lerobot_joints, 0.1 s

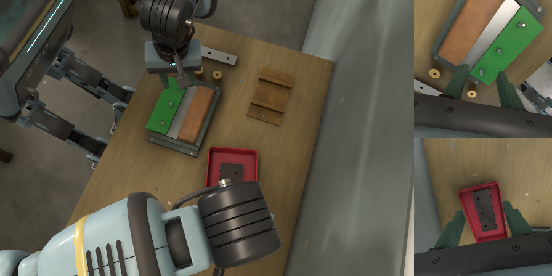R joints 142 34 -102 72 -75 93 -67, 622 -253 159, 0 0 -100, -97 -24 -1, 63. L joints 122 20 -82 113 92 -97 27, 414 31 85, -1 0 -100, -91 -40 1, 47. Torso joints 310. Base. Camera 597 -279 663, -12 32 -94, 94 33 0
{"right_j1.pos": 141.8, "right_j2.pos": 34.1, "right_j3.pos": -102.2, "right_j4.pos": 72.3, "right_j5.pos": -75.1, "right_j6.pos": 92.8, "right_j7.pos": -66.8, "right_grip.pos": 57, "left_j1.pos": 121.8, "left_j2.pos": 20.0, "left_j3.pos": -81.9, "left_j4.pos": 113.3, "left_j5.pos": 92.1, "left_j6.pos": -97.2, "left_j7.pos": 27.2, "left_grip.pos": 43, "t1.pos": 310.5, "forward.pos": 0.0, "left.pos": 0.0, "turn_left.pos": 0.0}

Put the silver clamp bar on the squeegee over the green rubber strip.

{"right_j1.pos": 141.9, "right_j2.pos": 34.1, "right_j3.pos": -102.2, "right_j4.pos": 72.3, "right_j5.pos": -75.1, "right_j6.pos": 92.9, "right_j7.pos": -66.8, "right_grip.pos": 57, "left_j1.pos": 122.2, "left_j2.pos": 28.4, "left_j3.pos": -81.9, "left_j4.pos": 117.4, "left_j5.pos": 92.9, "left_j6.pos": -96.8, "left_j7.pos": 40.0, "left_grip.pos": 43, "t1.pos": 310.0, "forward.pos": -0.1, "left.pos": 0.1, "turn_left.pos": 0.0}
